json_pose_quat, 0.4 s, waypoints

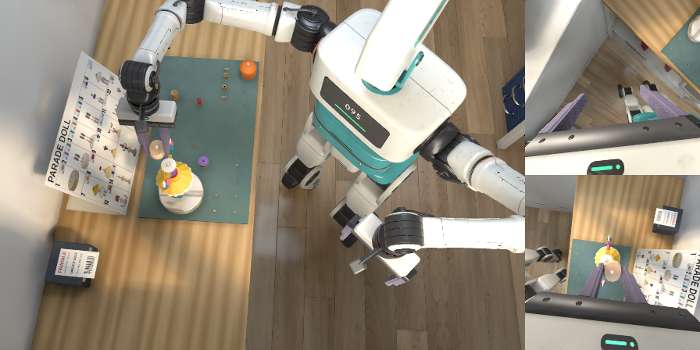R 529 -298 339, 17 16 -97, 68 -73 0, 41. L 357 258 403, 0 0 -100, 0 -100 0, 128. Base. Camera 663 206 1436, -24 -23 -94, -73 69 2
{"right": {"position": [0.529, -0.298, 0.339], "rotation": [0.042, -0.924, -0.366, -0.106], "gripper": 0.041}, "left": {"position": [0.357, 0.258, 0.403], "rotation": [0.000, -1.000, 0.000, 0.000], "gripper": 0.128}, "base": [0.000, 0.000, 0.000]}

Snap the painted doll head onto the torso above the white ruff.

{"right": {"position": [0.528, -0.275, 0.325], "rotation": [0.042, -0.924, -0.364, -0.107], "gripper": 0.031}}
